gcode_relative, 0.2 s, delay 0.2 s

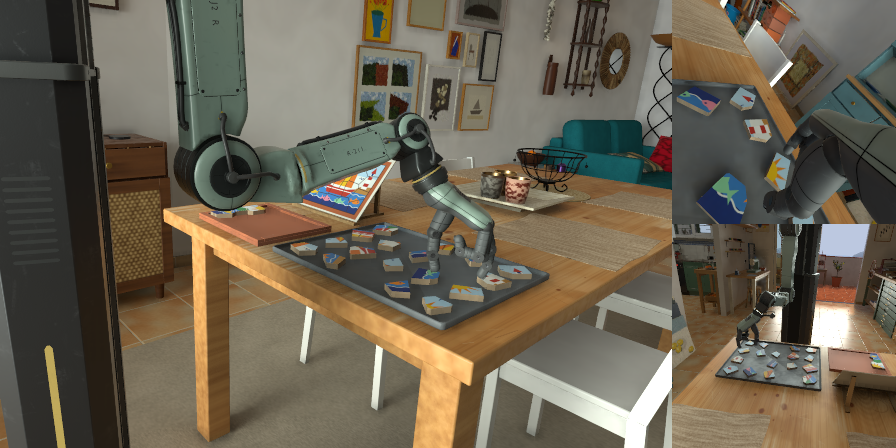R 518 22 57, -1 1 -100, 83 -56 -1, 43, tips 19 14 149, 19 99 150, 8 52 90, -13 49 80. Base. Camera -23 -691 371, 36 89 -27, 93 -36 5

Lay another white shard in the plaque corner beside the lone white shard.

G91 G1 X0.8 Y-2.4 Z-0.4 A0.0 B0.0 C0.0 S42.6
